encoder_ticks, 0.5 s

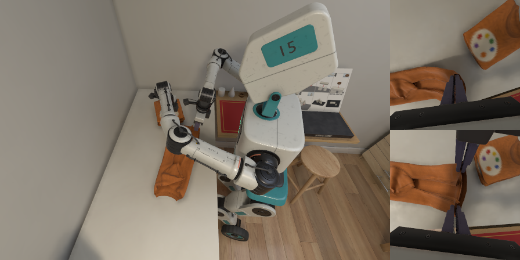R joints 105 26 -94 122 -87 89 90, 367 -75 913, 18 -5 -98, 8 -99 7, 7. L joints 100 -3 -96 58 109 -89 -115, 496 -65 913, -10 -8 -99, 8 -99 8, 4. Torso joints 288. Base. Camera 197 559 1675, 17 -62 -77, -96 -29 1
3245,2347,981,3437,1063,3066,3077,7,3187,2019,958,2709,3288,1039,735,4,288,0,0,2048

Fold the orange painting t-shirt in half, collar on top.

3305,2285,1026,3370,1147,3141,3071,2,3221,2070,1012,2744,3308,1010,738,1,288,0,0,2048
